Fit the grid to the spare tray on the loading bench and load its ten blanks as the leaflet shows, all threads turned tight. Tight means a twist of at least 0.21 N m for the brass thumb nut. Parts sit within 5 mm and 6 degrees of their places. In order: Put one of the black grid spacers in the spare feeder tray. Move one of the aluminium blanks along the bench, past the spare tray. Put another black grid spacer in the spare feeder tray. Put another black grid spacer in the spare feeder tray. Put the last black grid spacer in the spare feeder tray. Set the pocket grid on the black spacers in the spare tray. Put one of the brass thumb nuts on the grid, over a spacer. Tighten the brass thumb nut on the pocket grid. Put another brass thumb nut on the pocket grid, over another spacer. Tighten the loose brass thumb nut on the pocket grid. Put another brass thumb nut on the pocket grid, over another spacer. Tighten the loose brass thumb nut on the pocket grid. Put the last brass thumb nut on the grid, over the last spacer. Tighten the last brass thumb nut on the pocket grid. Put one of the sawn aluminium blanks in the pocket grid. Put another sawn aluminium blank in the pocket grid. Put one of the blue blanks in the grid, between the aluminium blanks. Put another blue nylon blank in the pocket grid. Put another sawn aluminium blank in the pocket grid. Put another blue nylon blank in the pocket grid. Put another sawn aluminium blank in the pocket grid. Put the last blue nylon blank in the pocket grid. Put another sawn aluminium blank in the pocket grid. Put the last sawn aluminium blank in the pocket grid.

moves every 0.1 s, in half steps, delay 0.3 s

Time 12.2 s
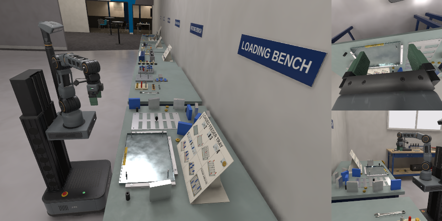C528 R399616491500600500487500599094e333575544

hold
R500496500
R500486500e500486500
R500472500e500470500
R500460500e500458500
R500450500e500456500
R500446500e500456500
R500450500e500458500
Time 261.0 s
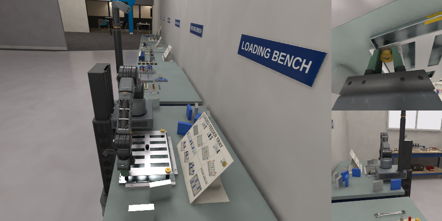C528 R452680419500600500515500599027e451572480

R502500499500616500500
R502500499500616500500
R501500497500616500500
R501500497500616500500
R501500497500616500500
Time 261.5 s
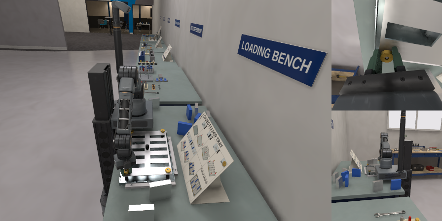C528 R453681419500600500597500526027e451572480

R501500497500616500500
R499500498500618500500
R499500498500618500500
R499500498500614500500
R499500498500614500500
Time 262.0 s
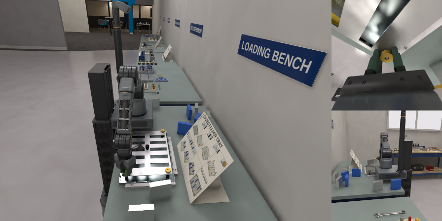C528 R453681419500600500577500436027e451572480

R499500498500616500500
R499500498500616500500
R498500501500614500500
R498500501500614500500
R498500501500608500516
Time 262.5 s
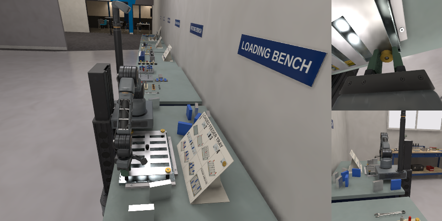C528 R453681419500600500482500402027e451572480

R498500501500568500500
R500500500500526500500
hold
hold
hold
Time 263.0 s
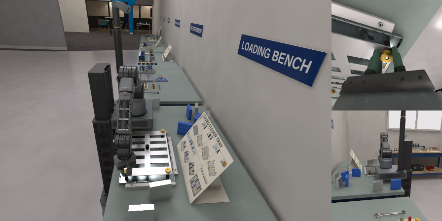C528 R453681419500600499415500447027e451572480

hold
hold
R501500502500452500500
R501500502500406500500
R500500500500386500500
R500500500500386500500
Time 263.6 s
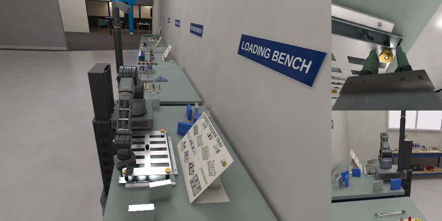C528 R453681419500600499417500444043e451572480

R500500500500384500500
R500500500500386500500
R500500500500386500500
R500500500500386500500
R500500500500386500500
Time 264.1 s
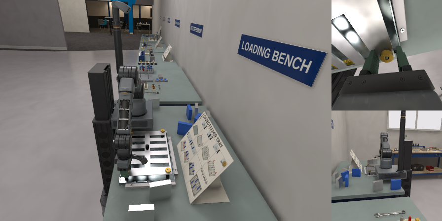C528 R453681419500600500506500400043e451572480

R500500500500384500500
R500500500500386500500
R500500500500384500500
R500500500500386500500
R500500500500386500500
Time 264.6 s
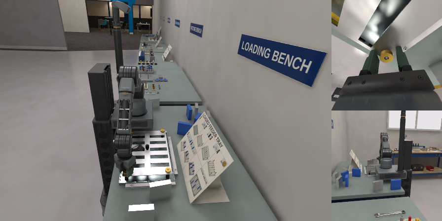C528 R453681419500600500590500456043e451572480

R500500500500384500500
R500500500500384500500
R500500500500386500500
R500498500500386500500
R500498500500386500500
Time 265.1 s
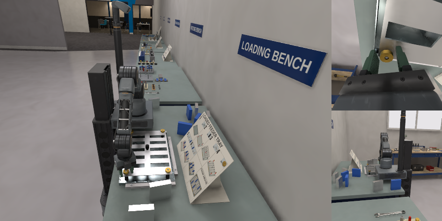C528 R453681419500600500582500557043e451572480

R500500500500386500500
R500500500500386500500
R500500500500386500500
R500500500499386498500
R500500500499386498500
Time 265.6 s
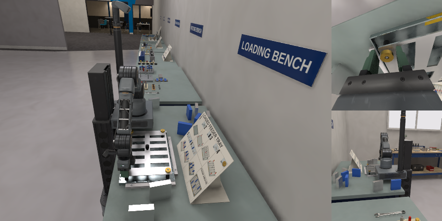C528 R453681419500600500491500600043e451572480

R500500500500384500500
R500500500500392500460
R500500500500432500460
R498500501500474500460
hold
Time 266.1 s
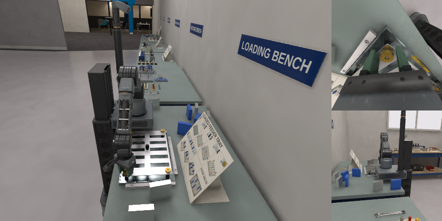C528 R453681419500600500409500542043e451572480

hold
R500500500500500500465
hold
hold
hold
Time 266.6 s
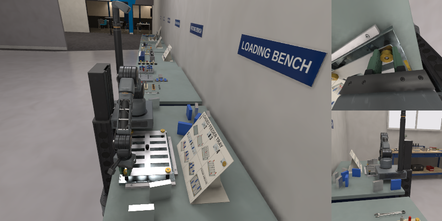C528 R453681419500600500403500522027e451572480

hold
R500500500500548500500
R500500500500594500500
R500500500500614500500
R500500500500614500500
R500500500500616500500
R500500500500616500500
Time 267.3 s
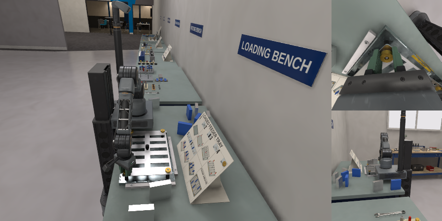C528 R453681419500600500421500562027e451572480

R500500500500614500500
R500500500500614500500
R500500500500616500500
R500500500500616500500
R500500500500616500500
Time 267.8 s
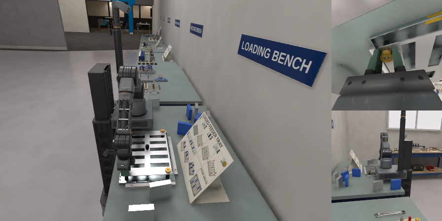C528 R453681419501600500515500599027e451572480

R500500500502614499500
R500500500502614499500
R500500500502614499500
R500500500502614499500
R500500500500616500500
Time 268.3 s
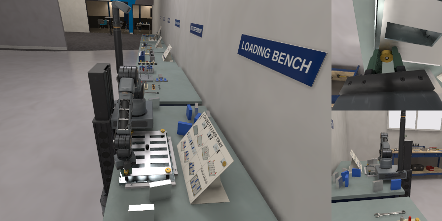C528 R453681419500600499594500535027e451572480

R500500500500616500500
R500500500500616500500
R500500500500614500500
R500500500500616500500
R500500500500616500500
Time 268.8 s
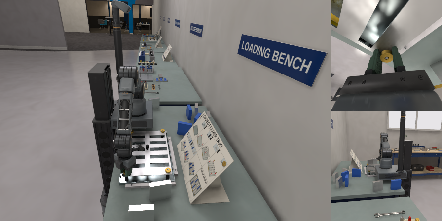C528 R453681419500600500577500436027e451572480

R500500500500614500500
R500500500500614500500
R500500500500614500500
R500500500500616500500
R500500500500608500516
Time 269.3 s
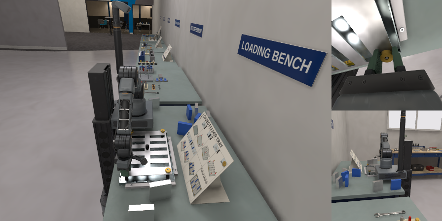C528 R453681419500600500482500402027e451572480

R500500500500570500500
hold
hold
hold
hold
